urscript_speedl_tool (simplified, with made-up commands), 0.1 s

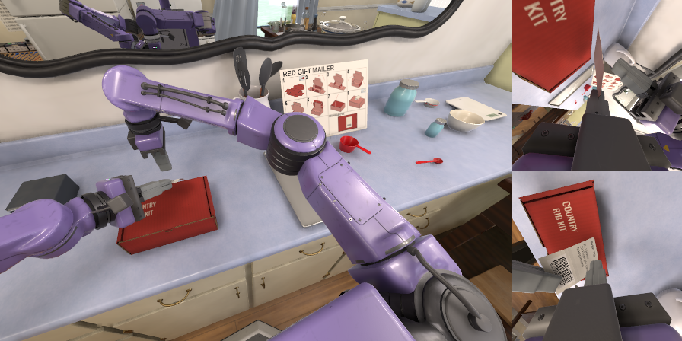R -247 381 381, 0 100 0, -31 0 95, 0. L -222 371 305, 52 40 76, -17 -82 55, 0. Base. Camera 554, 0 72 69, 100 0 0

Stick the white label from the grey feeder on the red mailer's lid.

right: speedl(in_tool([0.000, 0.000, 0.000, 0.00, 0.00, 0.00]), a=5)
right: rq_move(255)
left: speedl(in_tool([0.000, 0.000, 0.000, 0.00, 0.00, 0.00]), a=5)
left: rq_move(255)
set_base([0.000, 0.000, 0.00])
